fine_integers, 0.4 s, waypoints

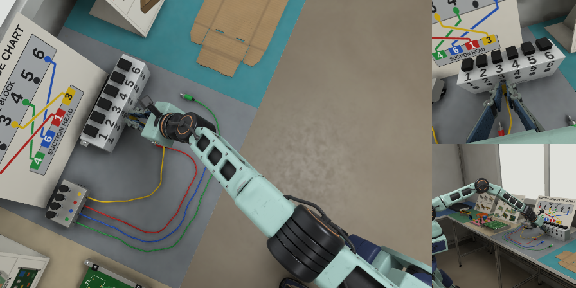R 843 -86 64, 70 11 -71, 16 -99 0, 12. Camera 513 2 1086, 10 -14 -99, -85 -53 -1
84345,-8614,6421,-28370,-2200,-11786,1249

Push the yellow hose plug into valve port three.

85788,-8068,6635,-28273,-2053,-12020,6
